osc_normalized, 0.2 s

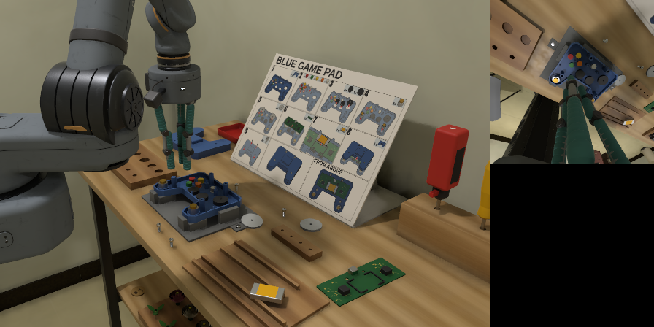R 392 188 99, 0 0 -100, 100 -4 0, 24. Base. Camera 135 -668 486, 39 82 -41, 90 -43 0

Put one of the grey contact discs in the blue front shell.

[0.060, -0.091, 0.081, 0.019, 0.005, -0.040, 0.01, 0.000, 0.000, 0.000]
